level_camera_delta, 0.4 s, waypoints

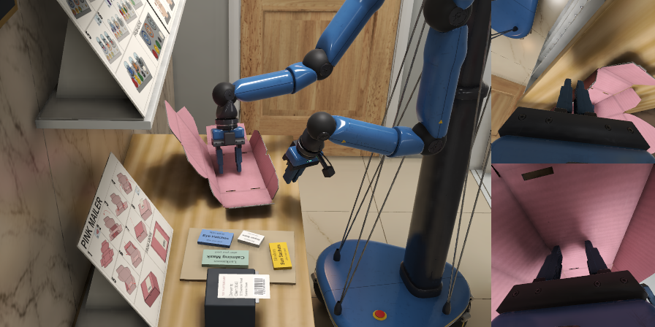R -39 1042 1622, 7 93 -37, 98 0 19, 45. L 136 996 1507, -30 91 30, -84 -10 -54, 10. Base. Camera 1061, 0 53 85, 100 -1 0

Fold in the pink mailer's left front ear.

R501512500500499500501 L453537488500496499490 B500500500
